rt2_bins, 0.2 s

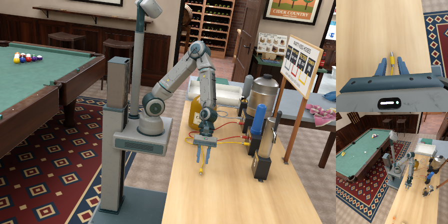R 360 -289 61, 1 -51 -86, -100 0 0, 31. Base. Camera 254 -1494 797, -7 92 -39, 99 12 11

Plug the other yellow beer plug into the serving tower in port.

0 128 127 116 128 128 126 184 128 128 128
